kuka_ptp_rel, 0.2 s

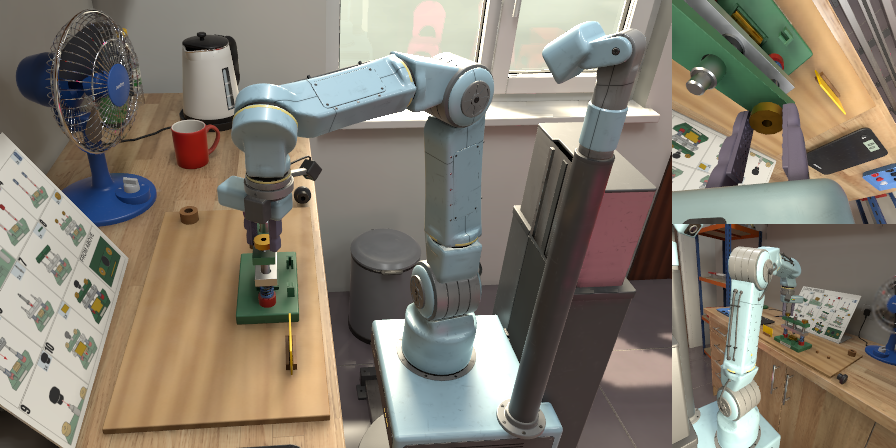R joints 78 1 105 95 -34 104 -66, 387 153 156, 0 0 -100, -87 50 0, 28. Torso joints 326. Base. Camera 359 889 664, -8 -84 -54, -100 8 1

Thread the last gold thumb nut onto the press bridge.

PTP_REL {A1 3.57, A2 -2.64, A3 0.83, A4 -0.85, A5 2.38, A6 0.39, A7 21.00}
GRIP(19.0)
